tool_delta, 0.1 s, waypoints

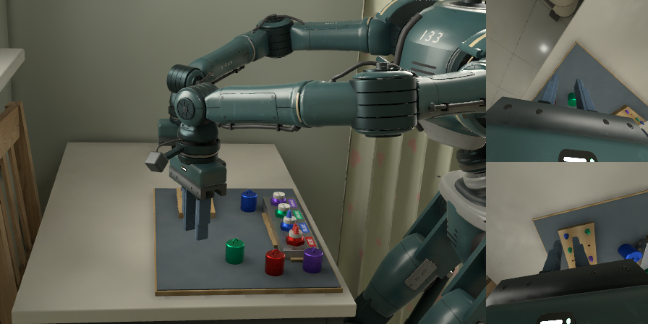R -101 561 1483, 1 100 1, 99 -1 12, 22. L -53 506 1097, 0 100 0, -52 0 85, 31. Base. Camera 622, 2 33 94, 100 -5 0

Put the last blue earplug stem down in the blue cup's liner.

R500500504500499500500 L500500500500500499500 B500500500
